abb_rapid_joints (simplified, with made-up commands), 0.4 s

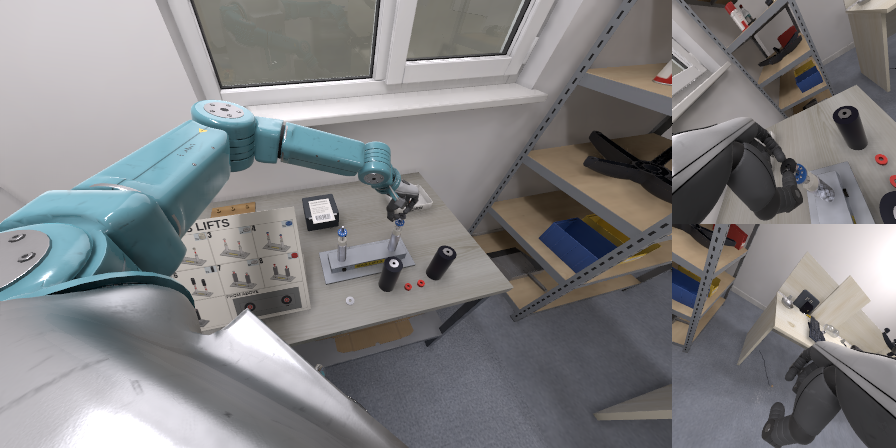R joints 94 58 -89 107 -126 104 -70, 503 -379 281, 0 0 -100, 41 -91 0, 22, tips 16 21 106, 17 72 108, 6 44 74. L joints 91 39 -103 90 62 -43 49, 585 157 186, -2 -7 -100, -95 31 0, 9, tips 18 -29 107, 18 -62 108, 7 -45 63. Torso joints 336. Base. Head 36 48. Camera 122 46 640, 54 39 -74, 59 -81 0
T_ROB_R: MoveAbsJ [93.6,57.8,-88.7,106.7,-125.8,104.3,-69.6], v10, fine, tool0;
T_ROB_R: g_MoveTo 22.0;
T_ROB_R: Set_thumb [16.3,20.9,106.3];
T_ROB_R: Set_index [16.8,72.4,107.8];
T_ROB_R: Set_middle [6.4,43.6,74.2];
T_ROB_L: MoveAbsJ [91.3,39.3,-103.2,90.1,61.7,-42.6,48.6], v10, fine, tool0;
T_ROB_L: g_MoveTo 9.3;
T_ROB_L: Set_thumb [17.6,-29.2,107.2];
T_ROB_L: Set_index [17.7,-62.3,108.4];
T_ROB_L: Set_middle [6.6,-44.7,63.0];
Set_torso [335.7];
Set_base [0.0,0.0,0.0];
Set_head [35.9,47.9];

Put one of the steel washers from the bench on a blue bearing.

T_ROB_R: Set_thumb [16.2,20.9,106.3];
T_ROB_R: Set_index [16.9,72.5,107.7];
T_ROB_R: Set_middle [6.4,43.6,74.3];
T_ROB_L: MoveAbsJ [90.4,39.0,-103.3,89.6,60.7,-42.1,49.0], v10, fine, tool0;
T_ROB_L: g_MoveTo 0.0;
T_ROB_L: Set_thumb [16.9,-35.0,103.3];
T_ROB_L: Set_index [18.9,-54.1,104.3];
T_ROB_L: Set_middle [6.6,-44.8,63.0];
Set_base [0.1,0.0,0.0];
Set_head [35.8,47.9];
